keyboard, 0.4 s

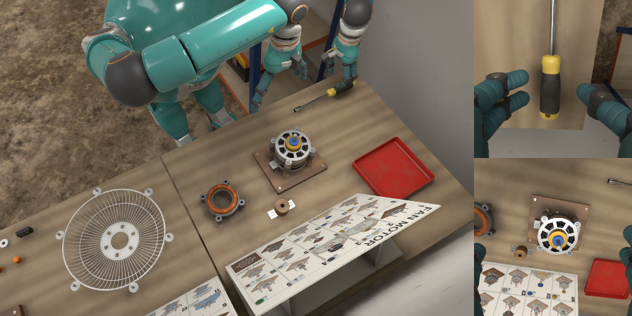R 78 646 522, 0 100 0, 75 0 66, 126, tips 0 -75 146, 12 74 147, -12 74 147. L 283 840 727, 0 100 -1, -46 1 89, 45, tips 0 31 146, 12 -31 147, -12 -31 147. Base. Camera 930, -2 88 47, 100 3 0

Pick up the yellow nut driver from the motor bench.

L> f39 s1 q1
